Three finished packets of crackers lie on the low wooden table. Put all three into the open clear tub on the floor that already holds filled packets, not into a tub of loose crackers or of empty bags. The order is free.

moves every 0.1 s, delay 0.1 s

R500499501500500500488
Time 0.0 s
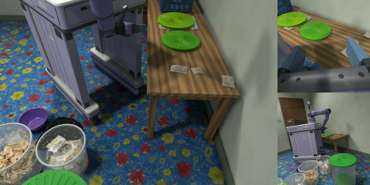C545 R503627511584518552555479419094e465539417

R505501500
R512504498
R523508496500501503500
R535512493499501507500
R544514491499502511500
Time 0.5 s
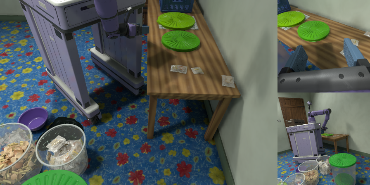C545 R510630510583520552555481419082e468539418

R545514491499504514500
R544515491499505517500
R542514491498506518500
R541514491498507517500
R541514491498507517500
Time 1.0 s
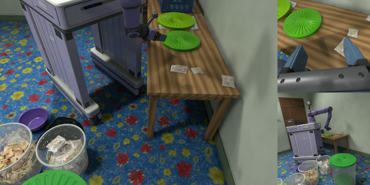C545 R534638504578545544552494415082e486528426

R541514491497507517500
R540514491497508516500
R541515491497509516500e536485530
R541516491496509516500e537487533
R539516491496509515500e544485545
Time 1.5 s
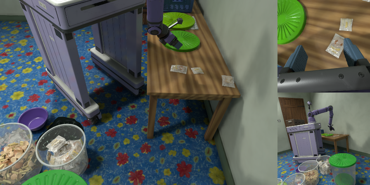C545 R556648499565569531540504408082e506519440

R539517491496510515500e552483560
R539518491495511514500e552487569
R539520491494511513500e548494573
R539523491494510512500e541506569
R539527491494509510500e532519559
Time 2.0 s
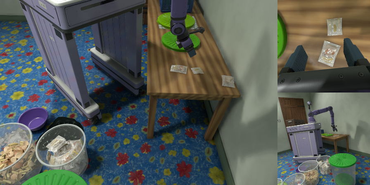C545 R578659494548586514520504402082e530513471

R534528492496507507500e523527543
R526527493497504504500e514530527
R517523494e507527514
R509517497e503521507
R504509498e501512503
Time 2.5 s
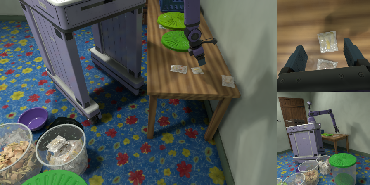C545 R593673490541591505512500401082e540526490

Re500505501
R499500500500500500500
hold
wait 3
R498498500
hold
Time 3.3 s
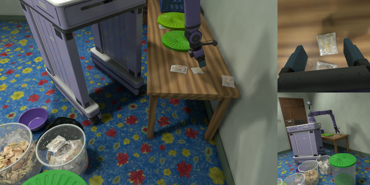C545 R594674490541591505512500401082e541529491

hold
R499500500
R498505499e501506502
R497511498e501512503
R497517498500499500500e500518500
R497520497
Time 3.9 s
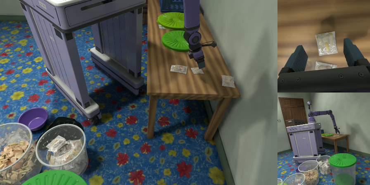C545 R593677489541591505512500401082e541531491

R497519498
R499515499
R499511500
R499506500
R500502500
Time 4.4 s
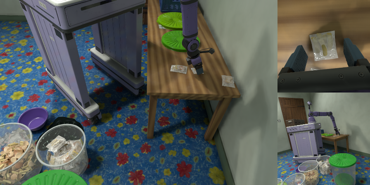C545 R592686488540591505513500401082e540541491

R500500500
hold
R499499501500500500460
R500499500500500500460
R500499500500500500460
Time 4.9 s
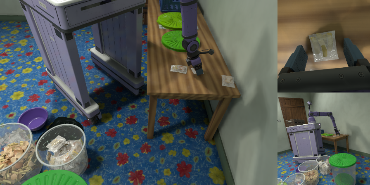C545 R592688488540591505513500401082e540542491

R499498500500500500460
R499498501500500500490
R500499500500500500490
R500499500500500500490
R499499500500500500490
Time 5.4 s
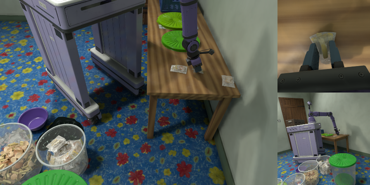C545 R592688488540591505513500401016e540542490

R499499501500500500495
hold
hold
R500498500500500499497
hold
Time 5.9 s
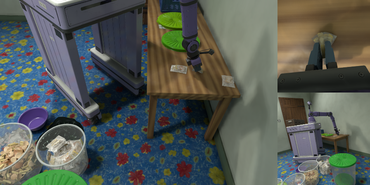C545 R592688488540591505513500401006e540542490

R499499500500500500504
R499499500
hold
hold
hold
hold
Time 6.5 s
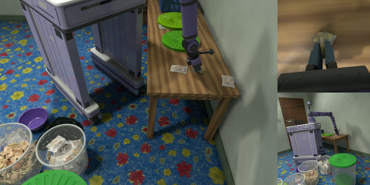C545 R592688488540591505513500401010e540542490

R499491500500500500497
R497482499
R489471496
R479465493500501500500
R468467487500504500500
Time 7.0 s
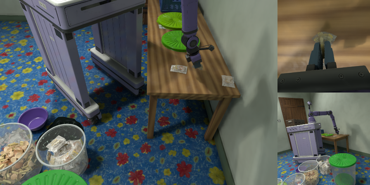C545 R589679487541591505512500401009e541534490

R458473483500506501500
R452481481501508501500
R449486479501511501500e497483498
R448492478501514501500e498490498
R448496479501515501500
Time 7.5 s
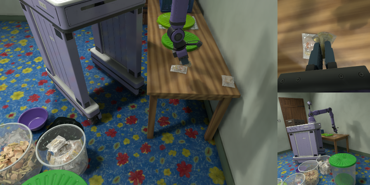C545 R568667478540592501500501400010e539517489

R448500478501517501500e498502493
R448502478502519501500e499506495
R449503479502519501500
R449504478501518501500
R448506478501519501500
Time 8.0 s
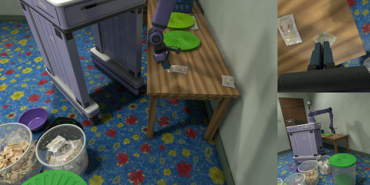C545 R537667465537592490464504407005e538518485

R449508479502519501500
R449508479502519501500
R449509479502518501500
R450510479501518501500
R450511479501519500500e482520472
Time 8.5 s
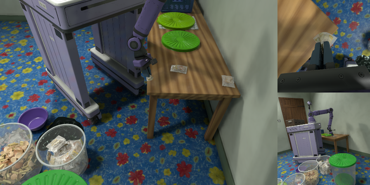C545 R509672453530593481434506425005e530525469

R450511480502519500500e483521475
R448512479502519501500e480522474
R451512479501518500500e476521472
R450513479501519500500e471521468
R449515480502519500500e467520467
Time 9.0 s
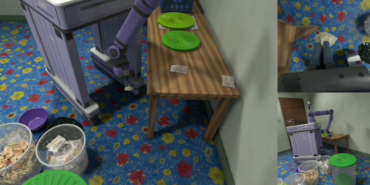C545 R482679442522594474412507453005e519536453

R451515480501519500500e464518467
R450515480501519500500e460518467
R450516480501519500500
R451517481501519500500
R452518481501519499500
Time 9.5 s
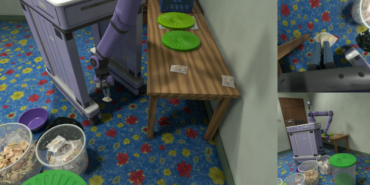C545 R456688431512595471401508487005e499546435

R451519481501519499500
R452519481501519500500
R453521482501519500500
R453522481501519499500
R454524482501518499500
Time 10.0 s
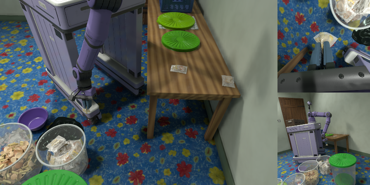C545 R430700420502595470403509523005e472555422

R454526482501518500500
R457528484501517500500
R458529483500515500500
R458533484500512500500
R462536486500509499500
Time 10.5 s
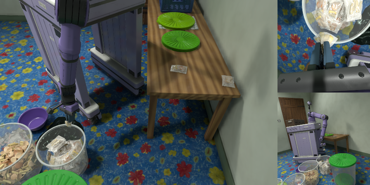C545 R406716411494596473415509552005e444566417

R466540487500507500500
R472541489500505500500
R481539493500503500500
R488534496
R495524498
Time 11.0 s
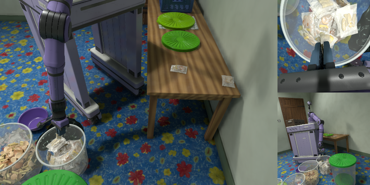C545 R392738405492596474421509560005e421586425

R498516499
R500507500
hold
hold
hold
R500499500
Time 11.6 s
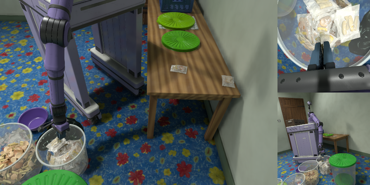C545 R391744405491596474421509560005e418594430

R500499500500500500535
hold
hold
hold
R500494501499500500540
R501486501499500500540
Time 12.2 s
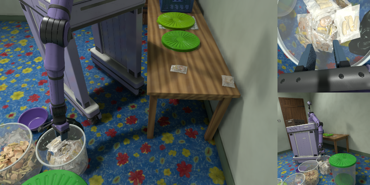C545 R391744404491596474421509560040e418594430

R505474502500500500533
R511461506500499500500
R519454510500497500500
R526454514500495500500
R532458517500492501500
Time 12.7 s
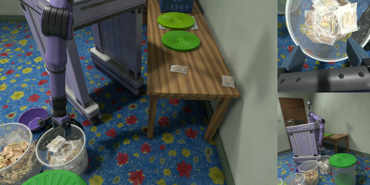C545 R395729407492596473420510559094e427579421

R536462519500490501500
R540464520500487501500
R543467522499484501500
R545471523499482501500
R546474524499482501500
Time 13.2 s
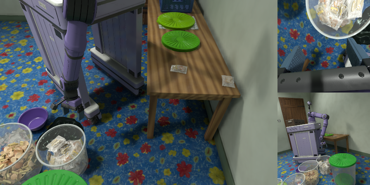C545 R415708417496596471409509540094e454563418

R548475525499481501500e561487517
R547477524499481501500e568492526
R548478525499481501500e576497537
R549480527499481501500e580500548
R548481526499482501500e578503558
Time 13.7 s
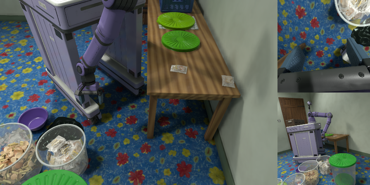C545 R440695429505595470400507507094e489557430

R550482527499482500500e575504568
R549483526498481500500e567505574
R549484527498481500500e558503577
R549484527498481501500e549499576
R548485526498482501500e538493569
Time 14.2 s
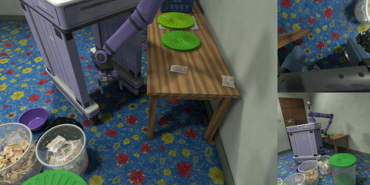C545 R466685443515594471404506472094e526558467

R549485527499482500500e530488561
R549486526499482500500e523483553
R548486526498482500500e519481549
R549486527498481500500e516479548
R549486527499481500500e513478547
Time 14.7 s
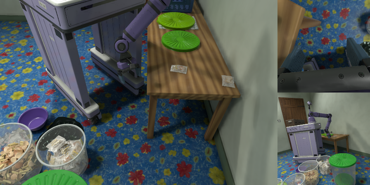C545 R489678455522594474417504444094e542551500

R549486526499482500500e510479545
R549486526498482499500
R548487526498482499500
R548488526498482499500
R550488527499482499500e501480535
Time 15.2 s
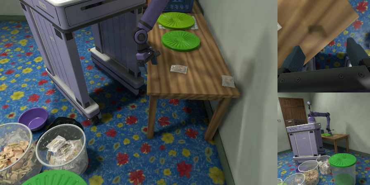C545 R519671471531593481444502417094e547539524

R549490527499485499500
R548492526499488500500
R548496526499490500500
R547501526499492499500e498492520
R541508522500495499500e499502515
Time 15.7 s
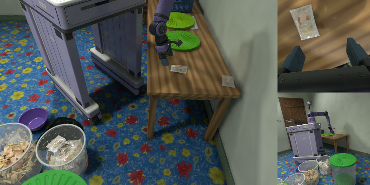C545 R543667483535593488467500406094e546529539

R532517517500497500500e499511508
R519520511
R509517506
R502511501
hold
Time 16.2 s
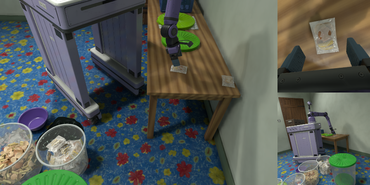C545 R561675493536593490474500403094e546534544

hold
hold
R500504500
R500510499
R500515499500499500500
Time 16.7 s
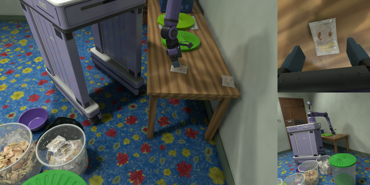C545 R561677493537593490474500403094e546536544

R500517499
R500516499
R499513500500500499500
R499509500
R499506500
